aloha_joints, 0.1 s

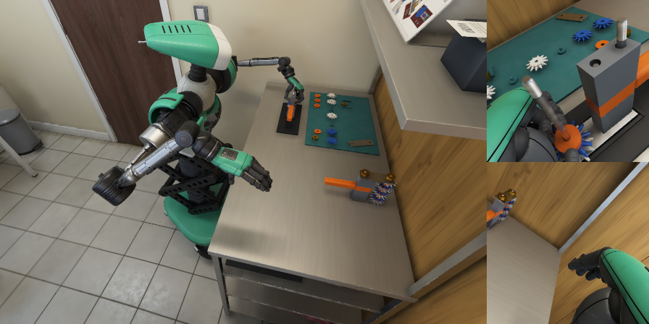R joints 141 113 -89 132 -95 75 -160, 413 -404 256, 31 1 -95, 95 1 31, 96, tips 15 -12 123, 21 106 124, 4 106 125, -13 107 122, -28 104 102. L joints -23 66 43 115 93 -67 2, 439 379 46, -9 -33 -94, -98 20 2, 15, tips 17 -25 106, 17 -67 108, 6 -44 67, -10 -41 60, -21 -40 55. Torso joints 169. Base. Camera 539 -857 815, -21 67 -71, 96 29 -1
[-0.397, 1.153, 0.747, 2.013, 1.630, -1.165, 0.036, 0.16, 0.017, -0.025, 0.106, 0.017, -0.067, 0.108, 0.006, -0.044, 0.067, -0.010, -0.041, 0.060, -0.021, -0.040, 0.055, 2.467, 1.965, -1.554, 2.304, -1.651, 1.307, -2.793, 1.00, 0.015, -0.012, 0.123, 0.021, 0.106, 0.124, 0.004, 0.106, 0.125, -0.013, 0.107, 0.122, -0.028, 0.104, 0.102, 0.169, 0.000, 0.000, 0.000]

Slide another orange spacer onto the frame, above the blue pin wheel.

[-0.397, 1.153, 0.748, 2.012, 1.631, -1.166, 0.036, 0.16, 0.017, -0.023, 0.110, 0.017, -0.067, 0.113, 0.006, -0.044, 0.068, -0.010, -0.041, 0.061, -0.021, -0.040, 0.055, 2.467, 1.964, -1.554, 2.305, -1.651, 1.307, -2.792, 1.00, 0.015, -0.012, 0.123, 0.021, 0.106, 0.124, 0.004, 0.106, 0.125, -0.013, 0.107, 0.122, -0.028, 0.104, 0.102, 0.169, 0.000, 0.000, 0.000]
